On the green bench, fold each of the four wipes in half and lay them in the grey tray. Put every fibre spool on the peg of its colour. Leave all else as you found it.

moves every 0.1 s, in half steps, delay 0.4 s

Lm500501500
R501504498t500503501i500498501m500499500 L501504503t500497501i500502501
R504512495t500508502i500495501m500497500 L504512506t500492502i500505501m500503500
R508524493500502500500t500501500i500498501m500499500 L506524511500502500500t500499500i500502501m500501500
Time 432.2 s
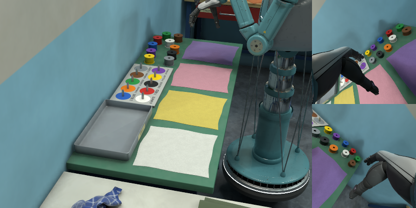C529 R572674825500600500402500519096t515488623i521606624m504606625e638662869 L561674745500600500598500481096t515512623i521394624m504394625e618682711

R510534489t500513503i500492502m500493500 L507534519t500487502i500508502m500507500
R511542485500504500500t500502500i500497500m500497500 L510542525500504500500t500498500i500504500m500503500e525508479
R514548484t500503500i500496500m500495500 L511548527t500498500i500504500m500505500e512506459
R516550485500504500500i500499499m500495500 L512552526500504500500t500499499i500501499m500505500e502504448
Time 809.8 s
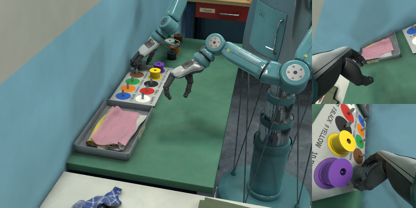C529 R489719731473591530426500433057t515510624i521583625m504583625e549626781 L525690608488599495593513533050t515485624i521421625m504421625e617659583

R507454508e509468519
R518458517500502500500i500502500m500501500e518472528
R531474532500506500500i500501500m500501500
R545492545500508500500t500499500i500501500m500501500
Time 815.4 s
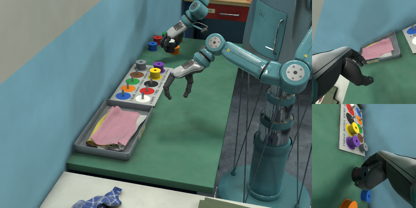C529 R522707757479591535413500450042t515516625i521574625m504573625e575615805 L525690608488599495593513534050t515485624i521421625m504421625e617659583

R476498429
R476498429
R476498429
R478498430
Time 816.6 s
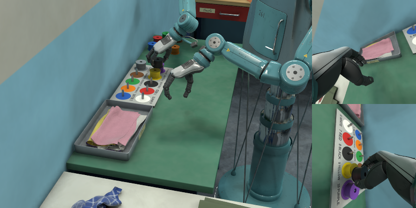C529 R508706713480591535413500450042t515516625i521574625m504573625e544628772 L525690608488599495593513533050t515485624i521421625m504421625e617659583

R490514469
R495510478
R497506488
hold
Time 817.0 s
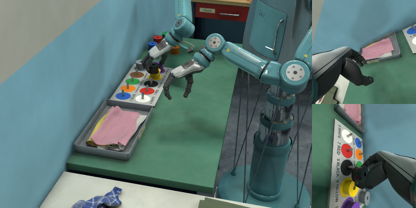C529 R503707698480591536413500450042t515516625i521574625m504573625e540631760 L525690608488599495593513534050t515485624i521421625m504421625e617659583

hold
hold
hold
R499504502
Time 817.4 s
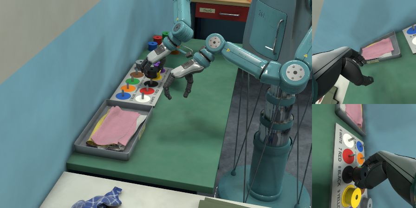C529 R502709693480591536413500450042t515516625i521574625m504573625e539633755 L525690608488599495593513533050t515485624i521421625m504421625e617659583

R499508502
R500512500
R500512500
R500512500e498500495
R500512500
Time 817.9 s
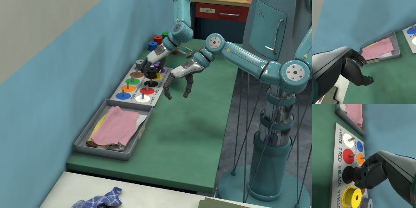C529 R501710693479591535413500450042t515516625i521574625m504573625e539634755 L525690608488599495593513533050t515485624i521421625m504421625e617659583

R500510500
R500510500
R500512500
R500512500
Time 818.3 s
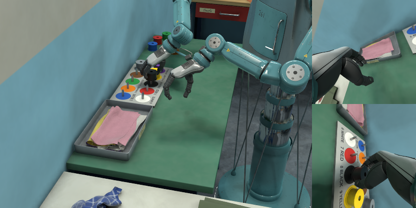C529 R501712693479591535413500450042t515516625i521574625m504573625e539635754 L525690608488599495593513533050t515485624i521421625m504421625e617659583

R500512500
R500512500
R500512500
R500510500
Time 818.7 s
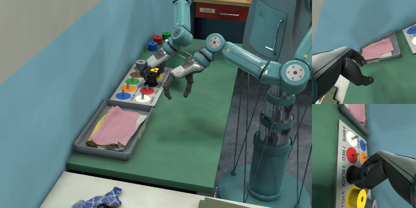C529 R501715693479591535413500450042t515516625i521574625m504573625e539636753 L525690608488599495593513533050t515485624i521421625m504421625e617659583

R501508498
R501506498
hold
hold
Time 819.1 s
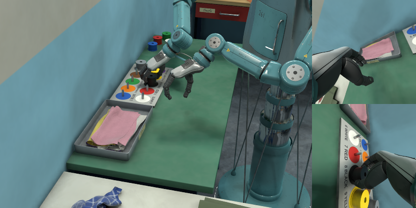C529 R501717693479591535413500450042t515516625i521574625m504573625e540637753 L525690608488599495593513533050t515485624i521421625m504421625e617659583

Rt500509499i500495500
Rt500503500i500498500m500499500
Rt500499500i500501500m500501500
Rt500499500m500501500
Rt500498500i500502500m500502500
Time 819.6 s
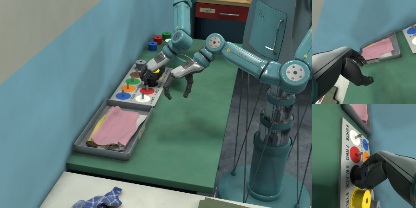C529 R501718693479591535413500450042t515516625i521574625m504573625e540638752 L525690608488599495593513533050t515485624i521421625m504421625e617659583

Rt500498500i500502500m500503500
Rt500495500i500505500m500507500
Ri500506500m500507500
Rt500498500
hold
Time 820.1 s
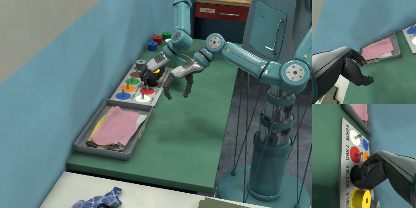C529 R501718693479591535413500450046t515514625i521576625m504575625e540638752 L525690608488599495593513533050t515485624i521421625m504421625e617659583

hold
hold
R500492500
R500484500
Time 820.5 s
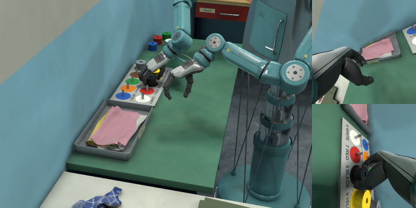C529 R501718693479591535413500450057t515510625i521582625m504582625e540638752 L525690608488599495593513533050t515485624i521421625m504421625e617659583

R500474500
R500468500i500501500m500501500
R499460502
R501458507t501499500i500501500e495472515
R507468523500498500500
R510480540500496500500
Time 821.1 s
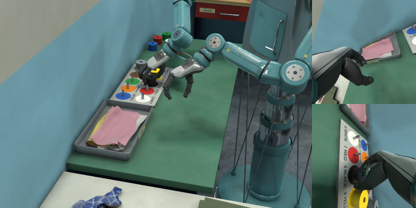C529 R501715693479591535413500450057t515510625i521583625m504582625e539636753 L525690608488599495593513533050t515485624i521421625m504421625e617659583

R516490556501492498500
R519496568501492498500i500501500m500501500
R520500576500492500500
R522502579500492500500
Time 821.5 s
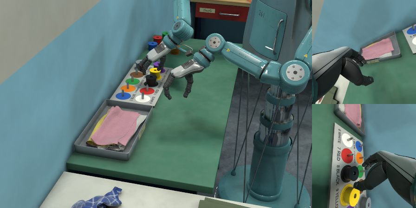C529 R502707695479591535414500450058t515510625i521583625m504583625e539631757 L525690608488599495593513533050t515485624i521421625m504421625e617659583

R522502579500492500500
R521502578500492500500t500499500
R521502578500490500500e546472566
R521502578501490498500
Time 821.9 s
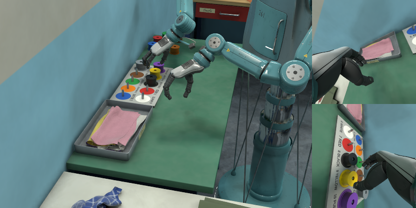C529 R505706707478591534416500445059t515510625i521584625m504584625e544628772 L525690608488599495593513533050t515485624i521421625m504421625e617659583

R521500578500492500500
R521502578500492500500i500501500m500501500
R521502578500492500500
R521500578500492500500
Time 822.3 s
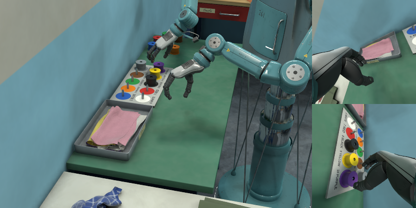C529 R510706726475591532421500439060t515509625i521584625m504584625e553624787 L525690608488599495593513533050t515485624i521421625m504421625e617659583

R521500578500492500500
R521502578501492498500t500499500
R520502580501492498500
R520502580500492500500
